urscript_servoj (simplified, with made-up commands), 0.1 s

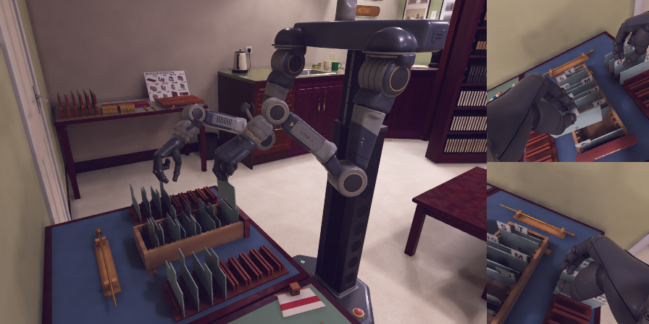R joints 5 24 -2 86 19 -69 5, 588 -152 149, 6 34 -94, 100 -2 6, 14, tips 15 32 124, 23 61 125, 7 61 125, -10 40 66, -21 39 60. L joints -8 19 -17 110 0 -87 32, 477 26 211, 4 -26 -96, -100 0 -4, 0, tips 14 -40 124, 24 -53 125, 6 -53 125, -10 -43 56, -22 -41 51. Torso joints 632. Base. Camera 844 758 600, -47 -79 -39, -86 50 1
right: servoj([0.0926, 0.4260, -0.0418, 1.4959, 0.3331, -1.2088, 0.0822])
right: rq_move(217)
right: set_thumb([0.015, 0.032, 0.124])
right: set_index([0.023, 0.061, 0.125])
right: set_middle([0.007, 0.061, 0.125])
right: set_ring([-0.010, 0.040, 0.066])
right: set_little([-0.021, 0.039, 0.060])
left: servoj([-0.1447, 0.3294, -0.2986, 1.9264, -0.0043, -1.5176, 0.5522])
left: rq_move(255)
left: set_thumb([0.014, -0.040, 0.124])
left: set_index([0.024, -0.053, 0.125])
left: set_middle([0.006, -0.053, 0.125])
left: set_ring([-0.010, -0.043, 0.056])
left: set_little([-0.022, -0.041, 0.051])
set_torso([0.632])
set_base([0.000, 0.000, 0.0000])

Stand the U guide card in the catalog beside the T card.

right: servoj([0.1918, 0.4490, 0.0000, 1.4612, 0.4154, -1.2504, -0.0637])
right: set_ring([-0.010, 0.041, 0.066])
right: set_little([-0.021, 0.040, 0.059])
left: servoj([-0.1899, 0.2903, -0.3310, 1.9021, -0.0625, -1.4623, 0.6125])
left: set_thumb([0.016, -0.055, 0.118])
left: set_index([0.022, -0.045, 0.122])
left: set_middle([0.006, -0.045, 0.121])
left: set_ring([-0.010, -0.043, 0.055])
left: set_little([-0.021, -0.041, 0.051])
set_base([0.000, 0.000, -0.0001])
